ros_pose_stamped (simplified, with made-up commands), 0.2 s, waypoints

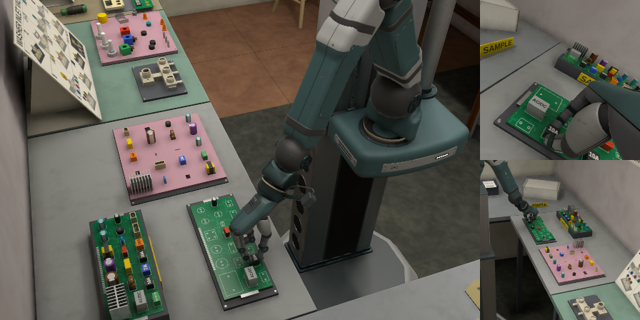R 259 -423 34, 29 2 -96, 0 -100 -2, 4, tips 16 32 124, 16 57 126, 6 45 63. Base. Camera 881 -660 909, -70 24 -67, 32 95 0
pose: {position: {x: 0.2586, y: -0.4226, z: 0.0342}, orientation: {x: -0.989, y: 0.000, z: -0.146, w: 0.010}}
gripper: {position: 0.0038}
thumb: {thumb_x: 0.0158, thumb_y: 0.0322, thumb_z: 0.1244}
index: {index_x: 0.0162, index_y: 0.0571, index_z: 0.1260}
middle: {middle_x: 0.0064, middle_y: 0.0448, middle_z: 0.0629}
base: {forward: 0.0000, left: 0.0000, turn_left: 0.000}

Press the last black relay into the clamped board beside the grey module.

pose: {position: {x: 0.2592, y: -0.4219, z: 0.0330}, orientation: {x: -0.988, y: -0.002, z: -0.152, w: -0.002}}
gripper: {position: 0.0000}
thumb: {thumb_x: 0.0163, thumb_y: 0.0442, thumb_z: 0.1211}
index: {index_x: 0.0181, index_y: 0.0446, index_z: 0.1217}
middle: {middle_x: 0.0064, middle_y: 0.0448, middle_z: 0.0627}
